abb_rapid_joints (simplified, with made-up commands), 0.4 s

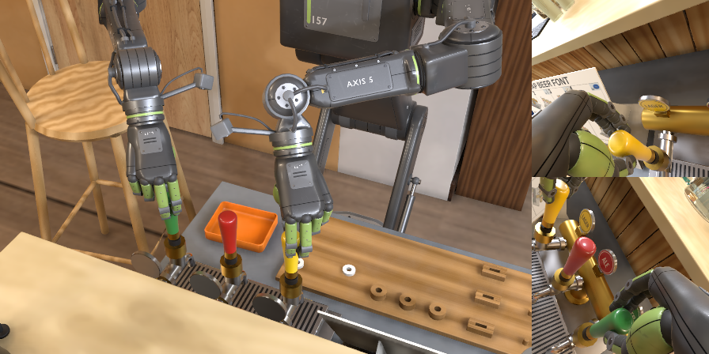R joints 97 31 -98 74 93 -51 7, 627 -109 248, -1 0 -100, 80 60 0, 21, tips 16 29 124, 24 65 125, 6 66 125, -10 42 56, -22 42 51. L joints 99 16 -101 73 64 -87 96, 626 112 247, 1 -1 -100, -79 -61 0, 21, tips 15 -29 124, 24 -66 125, 6 -64 125, -10 -42 56, -22 -42 51. Torso joints 423. Base. Camera 1284 384 985, -69 -33 -65, -42 91 -2
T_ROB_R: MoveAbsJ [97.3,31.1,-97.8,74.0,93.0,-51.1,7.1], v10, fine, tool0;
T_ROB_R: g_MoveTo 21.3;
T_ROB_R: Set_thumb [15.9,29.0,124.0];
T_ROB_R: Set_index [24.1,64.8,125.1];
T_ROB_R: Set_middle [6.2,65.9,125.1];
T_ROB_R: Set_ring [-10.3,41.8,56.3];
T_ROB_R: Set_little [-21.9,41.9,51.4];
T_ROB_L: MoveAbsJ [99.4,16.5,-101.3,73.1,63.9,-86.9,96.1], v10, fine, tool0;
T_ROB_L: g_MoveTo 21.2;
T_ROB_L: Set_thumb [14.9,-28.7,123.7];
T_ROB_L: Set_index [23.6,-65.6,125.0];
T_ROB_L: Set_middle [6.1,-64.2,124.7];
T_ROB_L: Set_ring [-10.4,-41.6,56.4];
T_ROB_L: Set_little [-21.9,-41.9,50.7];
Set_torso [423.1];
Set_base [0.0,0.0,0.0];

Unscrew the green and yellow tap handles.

T_ROB_R: MoveAbsJ [90.8,27.0,-86.3,58.6,110.2,-63.0,-37.5], v200, fine, tool0;
T_ROB_R: g_MoveTo 7.4;
T_ROB_R: Set_thumb [15.8,34.5,122.5];
T_ROB_R: Set_index [23.6,62.3,124.6];
T_ROB_R: Set_middle [6.1,63.3,124.2];
T_ROB_R: Set_ring [-10.4,41.9,56.2];
T_ROB_R: Set_little [-21.4,41.7,51.4];
T_ROB_L: MoveAbsJ [97.3,5.9,-99.6,55.5,66.7,-101.1,111.2], v200, fine, tool0;
T_ROB_L: g_MoveTo 7.5;
T_ROB_L: Set_thumb [15.4,-34.2,122.2];
T_ROB_L: Set_index [23.6,-63.0,124.1];
T_ROB_L: Set_middle [5.7,-61.3,123.8];
T_ROB_L: Set_ring [-10.4,-42.5,56.0];
T_ROB_L: Set_little [-21.4,-41.9,50.4];
